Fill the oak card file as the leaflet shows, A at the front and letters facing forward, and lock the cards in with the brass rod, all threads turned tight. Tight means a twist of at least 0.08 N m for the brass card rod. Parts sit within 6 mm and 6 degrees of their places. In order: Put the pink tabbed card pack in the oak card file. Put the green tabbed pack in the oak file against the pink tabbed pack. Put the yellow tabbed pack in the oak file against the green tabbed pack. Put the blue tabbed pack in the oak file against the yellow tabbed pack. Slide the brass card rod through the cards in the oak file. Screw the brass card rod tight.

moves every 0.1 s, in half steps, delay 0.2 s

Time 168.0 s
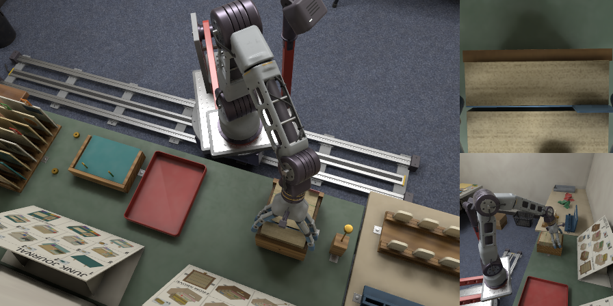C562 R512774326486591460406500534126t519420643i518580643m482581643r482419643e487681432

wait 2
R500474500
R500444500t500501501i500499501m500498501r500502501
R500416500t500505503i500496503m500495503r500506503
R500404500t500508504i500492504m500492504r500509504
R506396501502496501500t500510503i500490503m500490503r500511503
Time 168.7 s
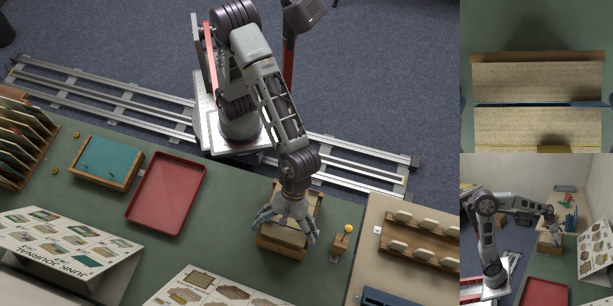C562 R512767326486591460406500534126t519420643i518580643m482580643r482420643e485680435

R515398500506488502500t500509501i500489501m500489501r500511501
R534410497515472506500i500489500m500489500r500510500
R554428495524456510500t500503500i500489500m500490500r500509500
R569456490529444513500t500504500i500490500m500490500r500510500
R576478491530438511500t500507500i500489500m500490500r500511500
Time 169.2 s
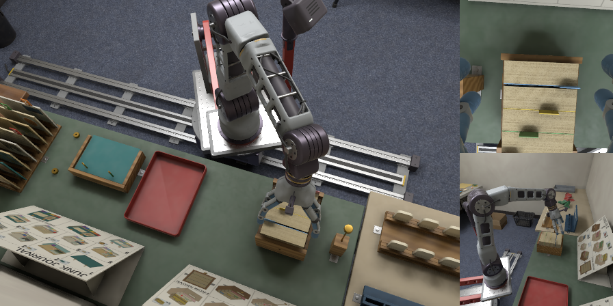C562 R516742326488593465402496521114t519433647i518564647m482563647r482437647e486681433

R576494491530436506500t500509500i500489500m500489500r500511500
R576496491529436504500t500510500i500489500m500489500r500511500
R574498490528436501500t500509500i500489500m500489500r500511500
R571500491527438498500t500509500i500489500m500489500r500511500
R559500495521450496500t500508500i500488500m500488500r500511500
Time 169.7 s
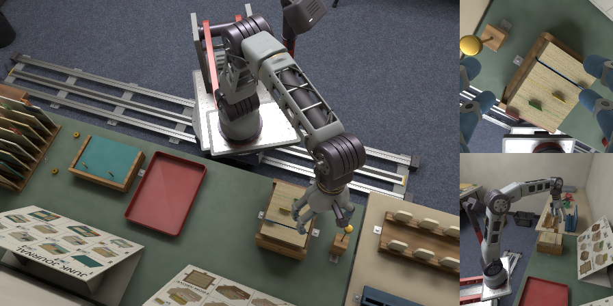C562 R536737324495599486407491464086t519445647i518547647m482547647r482453647e497686415

R544500495515462496500t500509500i500488500m500488500r500512500
R523498497508480497500t500509500i500490500m500489500r500510500
Rt500509500i500495500m500495500r500505500
R500500500500500500500t500510500i500496500m500496500r500504500
Rt500510500i500498500m500498500r500502500
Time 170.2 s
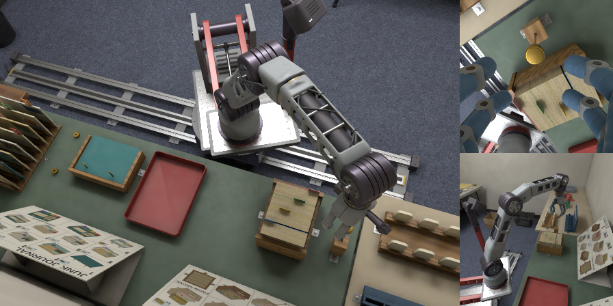C562 R547737323500600499424500434055t519459647i518531647m482531647r482469647e503691405

R500500500t500502499i500495499m500495499r500505499
R500502500t500501500i500499500m500499500r500501500
R499518502502500501500t500503500
R498536504t500506500i500494499m500494499r500507499
R498544504t500501500i500499500m500499500r500501500
